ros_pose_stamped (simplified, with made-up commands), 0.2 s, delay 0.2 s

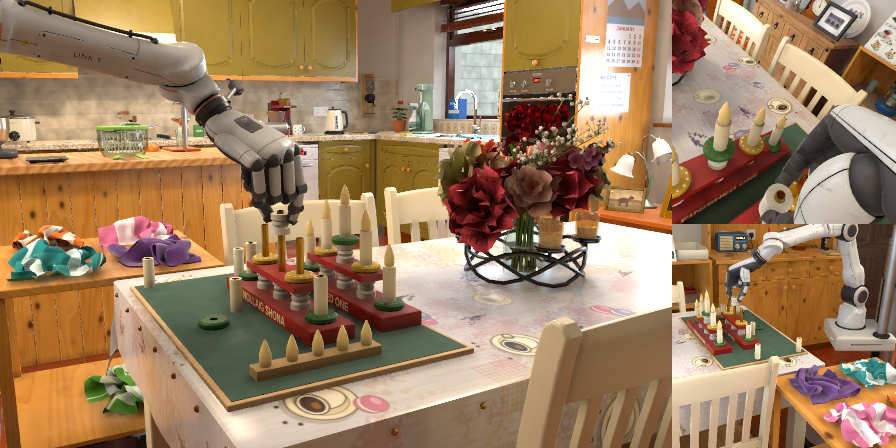R 692 235 959, 16 20 -97, 80 -59 1, 14, tips 21 40 177, 22 89 178, 10 62 93, -14 59 83, -31 58 75. Camera 695 -863 1136, 8 98 -18, 100 -9 -1
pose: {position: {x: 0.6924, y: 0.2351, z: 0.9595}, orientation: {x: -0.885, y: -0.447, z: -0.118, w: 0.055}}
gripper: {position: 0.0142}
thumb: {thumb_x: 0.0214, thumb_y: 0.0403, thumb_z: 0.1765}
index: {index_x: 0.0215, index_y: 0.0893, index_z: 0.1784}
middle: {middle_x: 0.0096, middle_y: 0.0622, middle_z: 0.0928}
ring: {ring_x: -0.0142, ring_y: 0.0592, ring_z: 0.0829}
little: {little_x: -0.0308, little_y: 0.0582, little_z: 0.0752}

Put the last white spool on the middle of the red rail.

pose: {position: {x: 0.6920, y: 0.2353, z: 0.9073}, orientation: {x: -0.885, y: -0.447, z: -0.118, w: 0.055}}
gripper: {position: 0.0000}
thumb: {thumb_x: 0.0214, thumb_y: 0.0439, thumb_z: 0.1757}
index: {index_x: 0.0218, index_y: 0.0845, index_z: 0.1766}
middle: {middle_x: 0.0096, middle_y: 0.0623, middle_z: 0.0940}
ring: {ring_x: -0.0143, ring_y: 0.0590, ring_z: 0.0830}
little: {little_x: -0.0302, little_y: 0.0583, little_z: 0.0757}
